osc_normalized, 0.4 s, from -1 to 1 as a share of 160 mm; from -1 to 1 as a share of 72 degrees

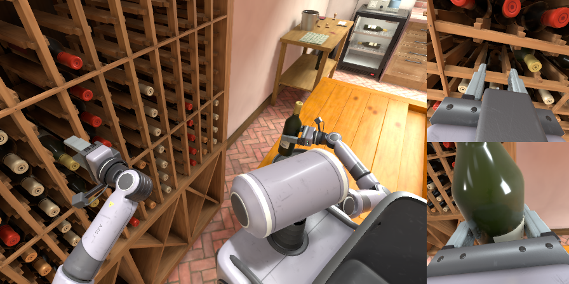R 431 -539 1023, 91 38 -15, 39 -92 4, 79. L 510 305 1354, 96 29 -1, -1 0 -100, 44. Camera -59 330 1781, 58 -48 -66, -64 -77 0

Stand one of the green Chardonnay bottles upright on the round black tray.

[-0.095, -0.413, 0.022, 0.018, 0.024, -0.058, -0.30, 0.000, 0.000, 0.000, 0.000, 0.000, 0.000, 0.07]
